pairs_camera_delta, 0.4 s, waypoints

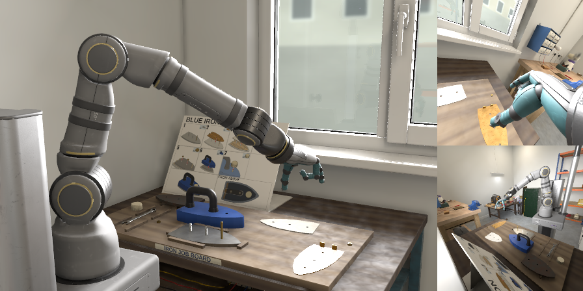R 191 84 1082, 12 79 60, 98 -18 5, 51, tips 13 -4 105, 13 82 105, 5 37 62. Base. Camera 498, -1 -98 -19

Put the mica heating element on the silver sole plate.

position x=+24 y=+101 z=+22 rotation rx=+12.0 ry=+26.9 rz=+9.6 grip=+1 thumb thumb_x=+0 thumb_y=+0 thumb_z=+0 index index_x=+0 index_y=+0 index_z=+0 middle middle_x=+0 middle_y=+0 middle_z=+0 | base forward=+0 left=+0 turn_left=+0.0
